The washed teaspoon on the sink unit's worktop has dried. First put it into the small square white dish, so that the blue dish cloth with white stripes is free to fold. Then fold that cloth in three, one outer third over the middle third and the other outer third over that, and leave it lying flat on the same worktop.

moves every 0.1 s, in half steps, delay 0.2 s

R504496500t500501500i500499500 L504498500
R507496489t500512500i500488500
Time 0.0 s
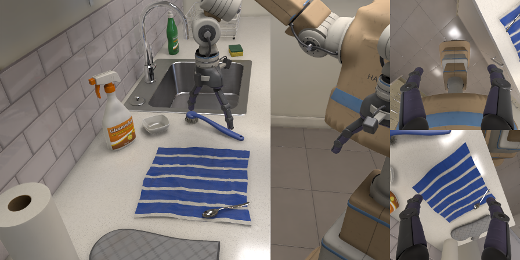C534 R498622443500600500569500427126t500426646i500574647e522535490 L575611374500600500431500573126t500575646i500426647e626525349

R515498471
R515498471t500510499i500490499
R509496485t500507499i500490499
Rt500506500i500489500
Rt500506500i500488500
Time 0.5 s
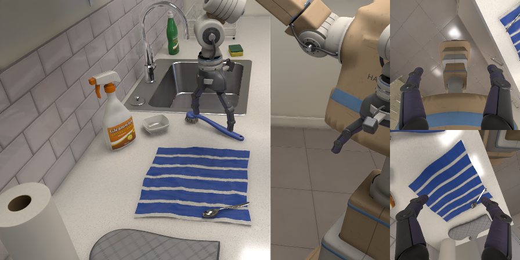C534 R500622439500600500569500428107t500438646i500561647e522534487 L575611374500600500431500573126t500575646i500426647e626525349

Rt500506500i500488500
Rt500507500i500488500
Rt500508500i500488500
R506494499t500508500i500488500
Rt500508500i500488500
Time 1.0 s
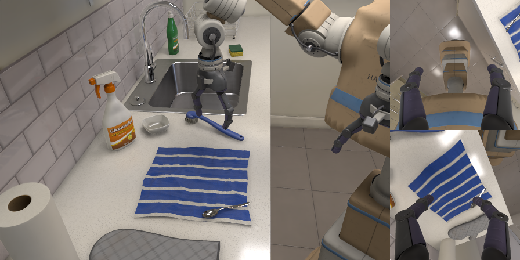C534 R500622439500600500569500427077t500449646i500543647e522534487 L575611374500600500431500573126t500575646i500426647e626525349

Rt500508500i500488500
Rt500508500i500488500
Rt500512500i500488500
Rt500512500i500493500
Rt500512500i500495500
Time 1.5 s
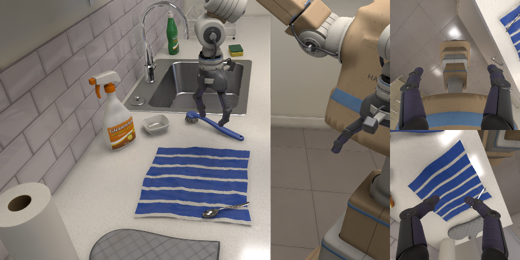C534 R501621439500600500569500427047t500462646i500525647e522533487 L575611374500600500431500573126t500575646i500426647e626525349

R504496500t500512500i500496500
Rt500503500i500498500
Rt500505498i500488496
Rt500511496i500480492
Rt500504500i500501500
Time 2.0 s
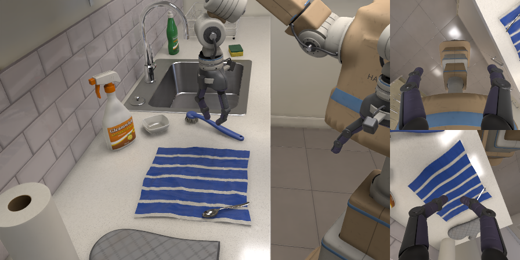C534 R501621439500600500569500427024t500478646i500518647e522533487 L575611374500600500431500573126t500575646i500426647e626525349

R504500502500502500500t500501502i500508503
R504502502498504498500
R504506504496506496500t500500501e499504506
R505510507494508495500
R507514507495512493500e499506510
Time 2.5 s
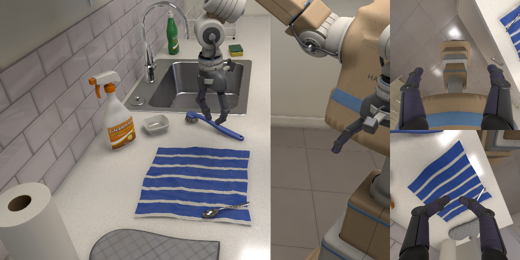C534 R501622439502600499567498426017t500482646i500516646e522534487 L575611374500600500431500573126t500575646i500426647e626525349

R507518507493514491500e499504510
R509520507491516489500e499508516
R513524509489520487500e498514522
R515528509487522487500e500516524
R517530510487524485500e500516524
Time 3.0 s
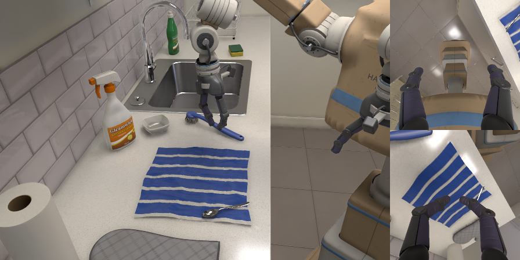C534 R502628441509599491557488418017t500483646i500517646e522536491 L575611374500600500431500573126t500575646i500426647e626525349

R519532510486526481500e500520526
R521532508484528478500e499522528
R526532506482532478500e501524530
R530532505482532476500e501528532
R534532501480534474500e501532532
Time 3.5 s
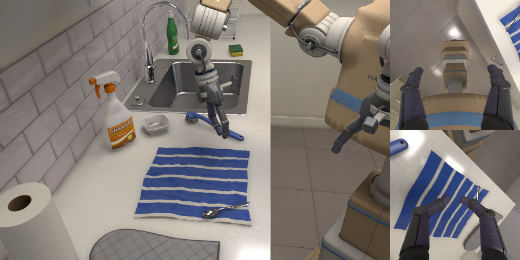C534 R506636442521595476534470411017t500483646i500517646e522540499 L575611374500600500431500573126t500575646i500426647e626525349

R538530500481536470500e503532534
R540528498479538468500e503538534
R543526494477540466500e503542534
R545522492477540464500e503542532
R547518490477540462500e505546533
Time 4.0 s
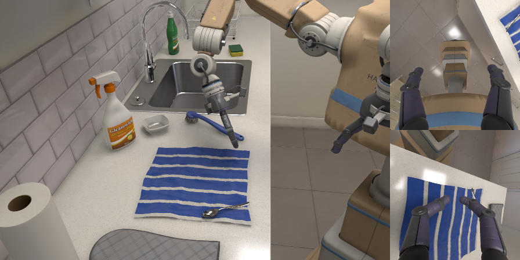C534 R516646442533579448489449415017t500483646i500517646e523549508 L575611374500600500431500573126t500575646i500426647e626525349

R547512490477540462500e507548531
R547506490476540460500
R545502490476540456500
R543498490476538454500
R543494492478538454500e508556521
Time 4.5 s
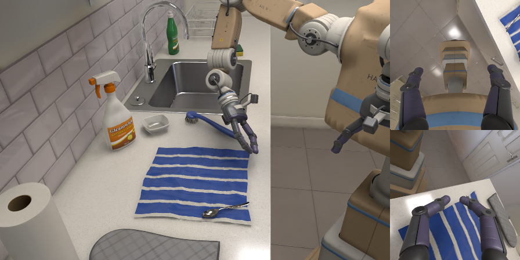C534 R527649438533554423444445437017t500483646i500517646e525560517 L575611374500600500431500573126t500575646i500426647e626525349

R541490496478538454500e508556519
R538486500478536454500e505554513
R534486503480536452500e503556508
R524500482485526464500e498560500 Le496504504
R505528428498504498500
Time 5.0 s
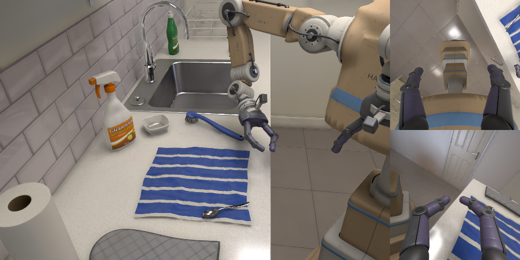C534 R538647436517521404406473477017t500483646i500517646e527574521 L575611374500600500431500573126t500575646i500426647e626525348

R485546378509482533500
R472542365519470556500
R474530389524466564500e464524455
R479522422528464565500e466508457
R477514450530464567500
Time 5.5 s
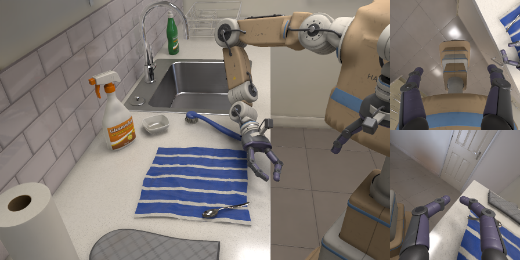C534 R535655411520528406414459469017t500483646i500517646e522591515 L575612373500600500431500573126t500575646i500426647e626525348

R467508469532464569500
R450498479532466571500
R433486490529468573500
R422474499529470575500
R411458506531472577500
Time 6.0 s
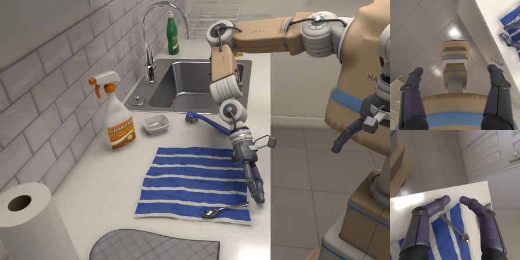C534 R524659401518565426468433433017t500483646i500517646e514591505 L575611374500600500431500573126t500575646i500426647e626525349

R403442511531476577500
R417440508530478569500
R471468491526482545500e474472435
R520500476522486520500e473466419
R540516478521492508500e475464417
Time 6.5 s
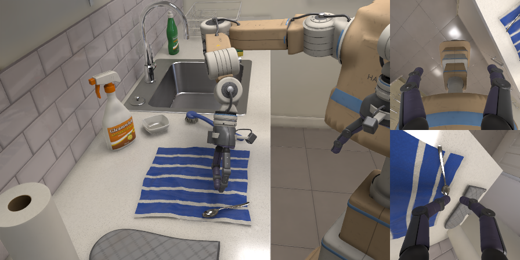C534 R501648402483583446528452417017t500483646i500517646e508584495 L575611374500600500431500573126t500575646i500426647e626525349

R533516489522494506500e485464424
R520510498521496510500e492460431
R507506507521498514500e496456431
R497500512519500516500e503450442
R489496515516500518500e507454450
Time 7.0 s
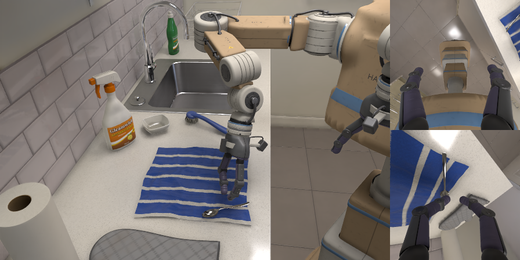C534 R507652399477590462538472412017t500483646i500517646e503574475 L575611374500600500431500573126t500575646i500426647e626525349

R482490516514502517500e508462461
R481486514514504517500e507462463
R478486516513504515500e511466465
R481484514509502515500e510468477
R483486512507502513500e510476481
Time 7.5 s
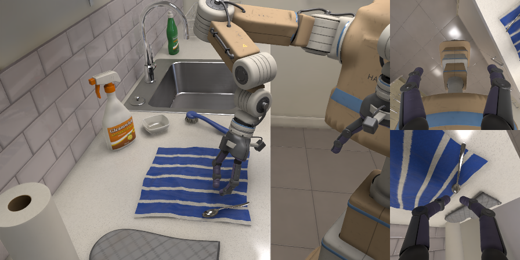C534 R501650404463589475540491409017t500483646i500517646e505563462 L575611374500600500431500573126t500575646i500426647e626525349

R487488511507502511500e508482483
R491490507505502507500e505488486
R498492504
hold
hold
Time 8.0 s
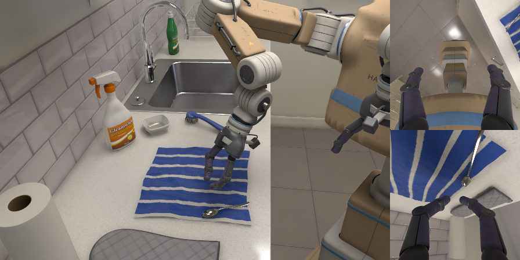C534 R496648407454587481539500408017t500483646i500517646e507556457 L575611374500600500431500573126t500575646i500426647e626525349

R502496498500500502500
hold
R506496499
R520498498
R539498494
R561496488
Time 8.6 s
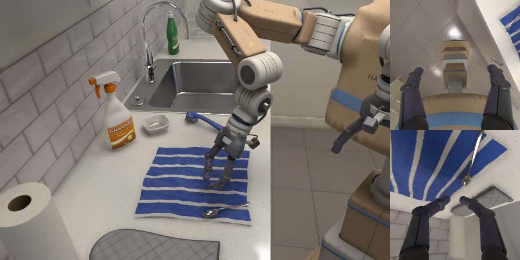C534 R496647406454587481539500408017t500483646i500517646e507556456 L575611374500600500431500573126t500575646i500426647e626525349

R576496483
R568498484e537478425
R549498490e537474443
R524496498e523484472
R508496501e505496494
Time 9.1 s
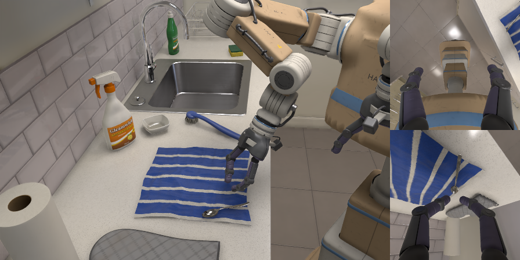C534 R511648403454586480539500408017t500483646i500517646e514552440 L575612373500600500431500573126t500575646i500426647e626525349

hold
hold
R494510497500502500500
R484526495500504500500
R471542491500506500500
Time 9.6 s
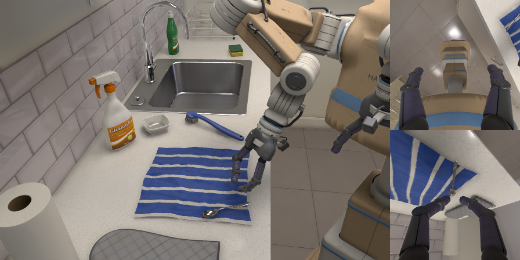C534 R514648403454586481538500408017t500483646i500517646e516549437 L575612374500600500431500573126t500575646i500426647e626525349

R463554491500506500500
R465554493500504500500
R472546493498504500500e479560514
R484530497e482546516
R494516499
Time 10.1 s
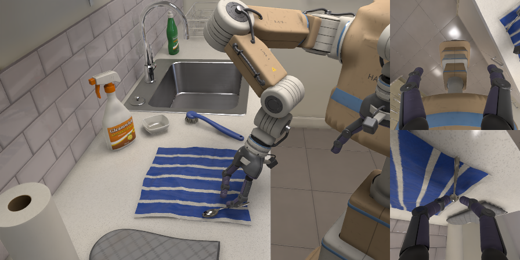C534 R505660400453587483534500406017t500483646i500517646e511561438 L575612374500600500431500573126t500575646i500426647e626525349

R502504498
hold
hold
hold
R502500502
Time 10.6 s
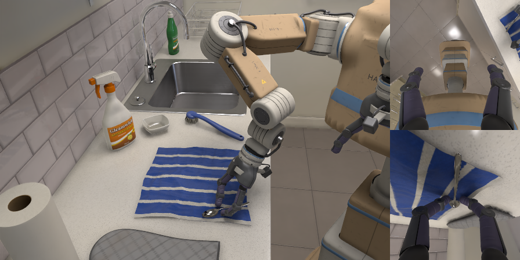C534 R503665400453587483533500406017t500483646i500517646e509567439 L575611374500600500431500573126t500575646i500426647e626525349

R502502502502498502500
R502504502
R504506500
R504506500
R504496500
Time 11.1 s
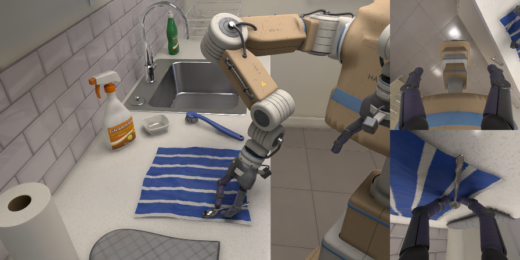C534 R503666400453586483534500406017t500483646i500517646e509568439 L575611374500600500431500573126t500575646i500426647e626525349

hold
hold
hold
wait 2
R504494500t500503500i500498500
R504492500500502498500t500505498i500494498
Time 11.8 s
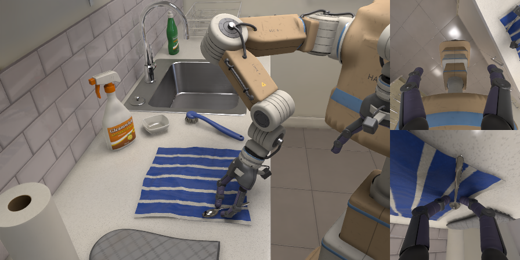C534 R503666400453586483534501406017t500483646i500517646e509568439 L575612374500600500431500573126t500575646i500426647e626525349

Rt500502500i500498500
Rt500506498i500492497
Rt500498501i500502501
Rt500498501i500502501
Rt500502501i500499502
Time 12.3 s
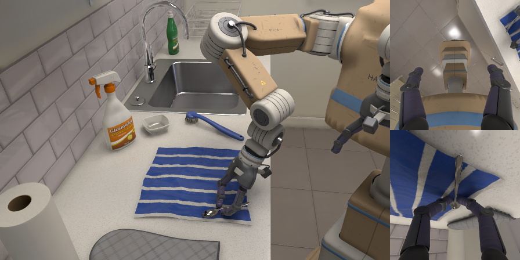C534 R503666400453587484533500406006t500488645i500511645e509568439 L575611374500600500431500573126t500575646i500426647e626525349

hold
Rt500505500i500496500
Rt500505500i500495500
Rt500505500i500495500
Rt500501499i500497499
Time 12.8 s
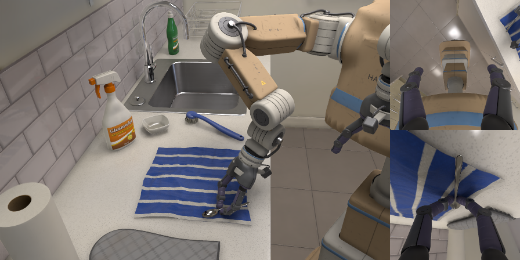C534 R503666400453587484533500406004t500490646i500510647e509568439 L575611374500600500431500573126t500575646i500426647e626525349

Rt500503498i500492496
hold
Rt500506498
hold
hold
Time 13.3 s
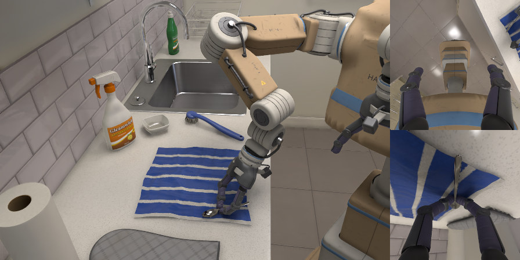C534 R503666400453587484533500406001t500491646i500508646e509568439 L575611374500600500431500573126t500575646i500426647e626525349

hold
R502490498498500502500
R502482498
R504472500500498502500
R504470500
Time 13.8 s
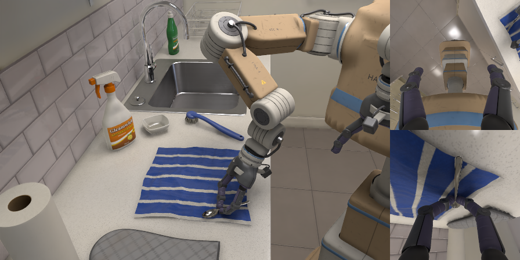C534 R503665400453587483533500406001t500492646i500509647e509568439 L575611374500600500431500573126t500575646i500426647e626525349

R504478500500500500500
R504490500
hold
hold
R497488510502498500500
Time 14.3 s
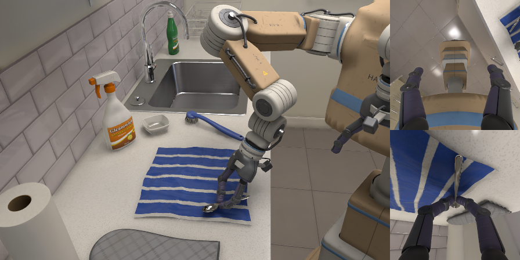C534 R503660400453586483534500406001t500492646i500509647e509564441 L575611374500600500431500573126t500575646i500426647e626525349

R492478525502496500500
R484462545502494500500
R474450560504492498500
R469450571506490499500
R467456579506486499500e496486628
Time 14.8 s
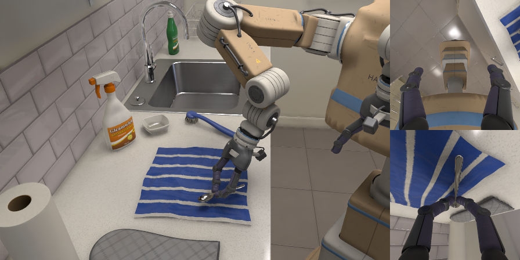C534 R500656405453587482536501407001t500492646i500509647e507561449 L575612374500600500431500573126t500575646i500426647e626525349

R464468587508484499500
R462482589508484499500e513538646
R459490593508482499500e525560643
R459492595510482499500
R459492595510482499500
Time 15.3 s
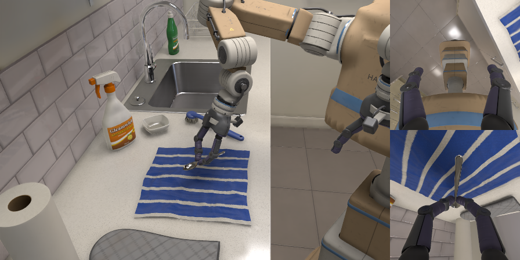C534 R489647430458589481550506413001t500492646i500509647e507561485 L575612374500600500431500573126t500575646i500426647e626525349

R460492591508482499500
R459492593508480499500
R461494593510480501500
R461494595510482501500e540534544
R459492595510482499500e533512533
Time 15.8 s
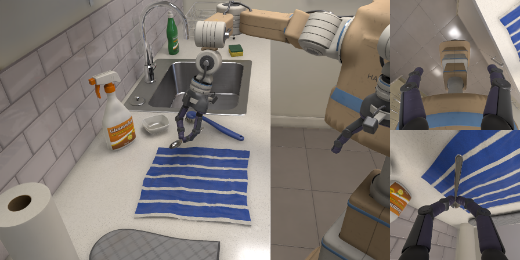C534 R477645455464591481565510425001t500492646i500509647e521578515 L575611374500600500431500573126t500575646i500426647e626525348

R457492596510482499500e522498522
R457492592510482501500e515490515
R460492591510482501500e509484511
R462494587510482501500e500484502
R464500581510484501500e492482495 Le496504504
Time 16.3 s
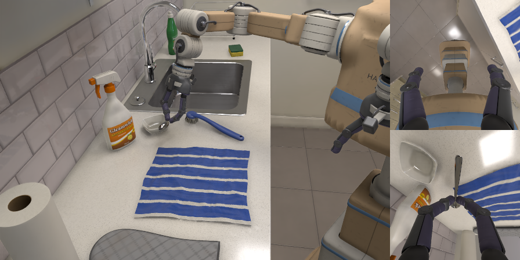C534 R467644479468593482576514436001t500492646i500509647e530582524 L575611374500600500431500573126t500575646i500426647e626525348

R468506569508486501500
R472514560506490501500
R477514550506492501500
R485510537506494501500
R492506523
